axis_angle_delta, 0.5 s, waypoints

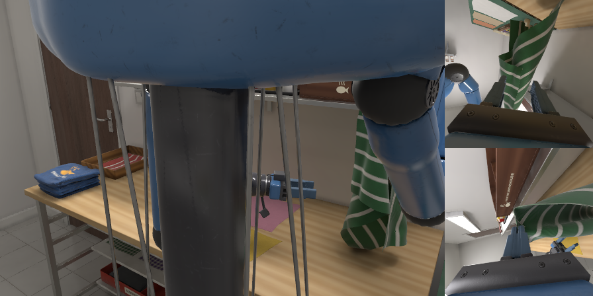R 546 -151 584, 61 69 -39, -15 -38 -91, 2. L 472 24 270, 42 -90 -6, 91 42 -2, 52. Base. Camera -512 -288 724, 81 51 -30, 53 -85 -2

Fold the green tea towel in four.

right position: -0.4 -0.2 0.6; rotation: 0.13 0.12 0.98 14.2; gripper: 0.1
left position: 0.1 -0.8 1.0; rotation: 0.08 -0.05 -1.00 6.2
base: 0.0 0.1 0.0
